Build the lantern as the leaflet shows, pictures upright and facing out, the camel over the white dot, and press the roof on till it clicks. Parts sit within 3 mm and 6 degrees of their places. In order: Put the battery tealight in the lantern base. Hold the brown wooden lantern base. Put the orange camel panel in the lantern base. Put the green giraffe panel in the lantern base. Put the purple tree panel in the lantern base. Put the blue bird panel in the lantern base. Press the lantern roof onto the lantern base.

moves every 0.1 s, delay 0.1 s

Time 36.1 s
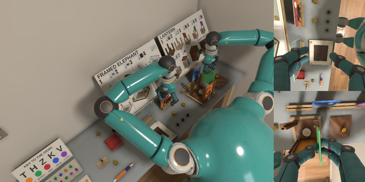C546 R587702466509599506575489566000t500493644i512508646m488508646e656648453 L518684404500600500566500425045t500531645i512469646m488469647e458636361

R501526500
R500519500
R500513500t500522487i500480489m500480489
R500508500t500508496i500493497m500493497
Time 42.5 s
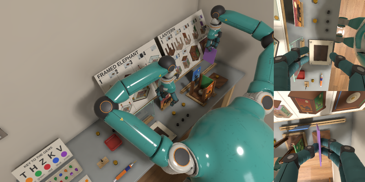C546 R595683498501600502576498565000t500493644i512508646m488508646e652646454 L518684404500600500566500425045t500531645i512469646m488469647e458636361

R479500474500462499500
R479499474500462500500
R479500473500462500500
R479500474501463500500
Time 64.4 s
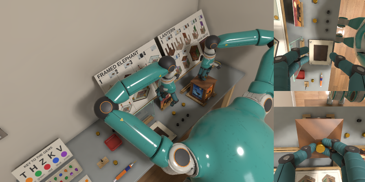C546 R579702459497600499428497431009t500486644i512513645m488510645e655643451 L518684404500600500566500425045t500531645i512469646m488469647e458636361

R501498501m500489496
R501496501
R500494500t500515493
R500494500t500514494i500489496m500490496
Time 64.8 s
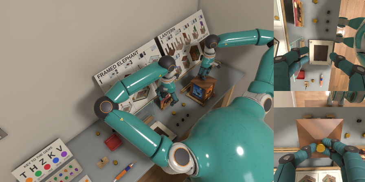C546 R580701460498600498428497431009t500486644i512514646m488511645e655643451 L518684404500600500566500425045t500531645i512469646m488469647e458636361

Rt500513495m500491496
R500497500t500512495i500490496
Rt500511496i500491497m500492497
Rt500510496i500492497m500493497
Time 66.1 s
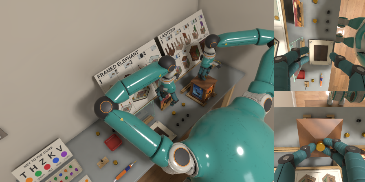C546 R579700460497600499428497431017t500482645i512518646m488514646e655643451 L518684404500600500566500425045t500531645i512469646m488469647e458636361

R503479498i500506500
R507473495i500503500
R519474487t500498500
R531478479
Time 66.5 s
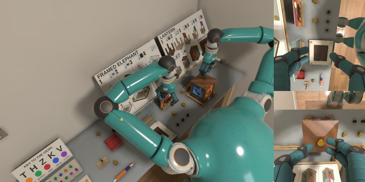C546 R583690457497600499428497431029t500477646i512523647m488522646e659644449 L518684404500600500566500425045t500531645i512469646m488469647e458636361

R536484477
R533489479500500499500
R524493484
R514496490
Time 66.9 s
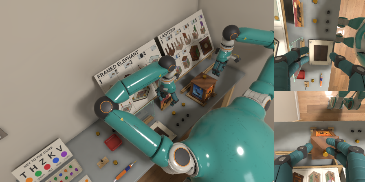C546 R596684449497600499428497431029t500476646i512523646m488522646e666653449 L519684404500600500566500425045t500531645i512469646m488469647e458636361

R507498496
hold
hold
hold
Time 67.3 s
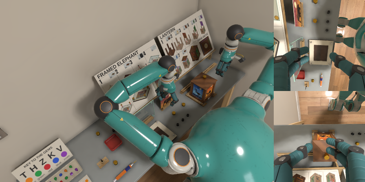C546 R599684448498600499428498431029t500476646i512523646m488522646e668656449 L518684404500600500566500425045t500531645i512469646m488469647e458636361

hold
hold
hold
hold
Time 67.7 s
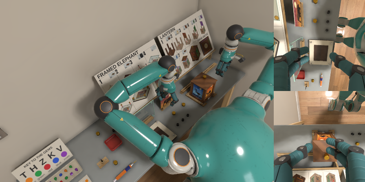C546 R599684448498600499428498431029t500476646i512523646m488522646e668656449 L518684404500600500566500425045t500531645i512469646m488469647e458636361

hold
hold
hold
hold
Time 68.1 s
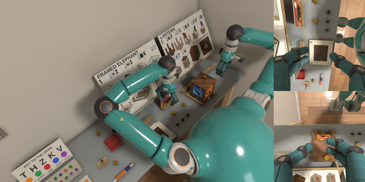C546 R599684448498600499428498431029t500476646i512523646m488522646e668656449 L518684404500600500566500425045t500531645i512469646m488469647e458636361

done
